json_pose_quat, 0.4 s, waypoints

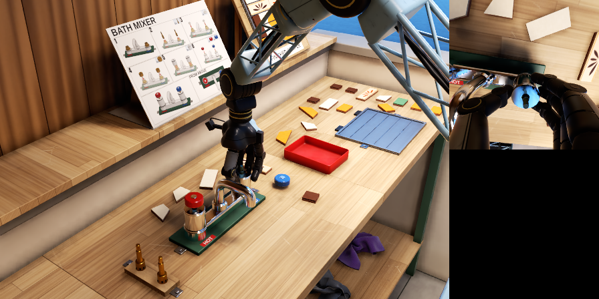R 758 -159 88, 0 0 -100, 9 -100 0, 45, tips 0 -32 175, 30 21 176, 0 36 179, -30 23 176. Camera 111 793 820, 52 -70 -49, -81 -58 -2
{"arm": {"position": [0.758, -0.159, 0.088], "rotation": [0.001, 0.999, 0.044, 0.001], "gripper": 0.045, "thumb": [0.000, -0.032, 0.175], "index": [0.030, 0.021, 0.176], "middle": [0.000, 0.036, 0.179], "ring": [-0.030, 0.023, 0.176]}}

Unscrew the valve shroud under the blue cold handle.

{"arm": {"position": [0.757, -0.163, 0.090], "rotation": [0.001, 0.897, 0.443, 0.000], "gripper": 0.030, "thumb": [0.000, -0.012, 0.169], "middle": [0.000, 0.017, 0.174], "ring": [-0.030, 0.021, 0.176]}}
